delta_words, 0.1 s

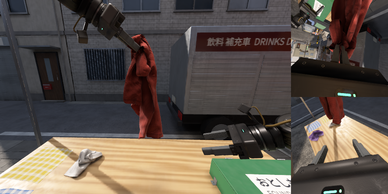R 212 243 323, -77 47 44, 50 0 87, 80. L -36 -75 400, 73 57 38, -45 -3 89, 5. Base. Head 0 14. Camera 1380, 0 24 97, 100 0 0

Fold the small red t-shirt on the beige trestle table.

R right 0 L left 1 down 2 tipaway 4 cw 4 tipleft 3 close 5 B500500500
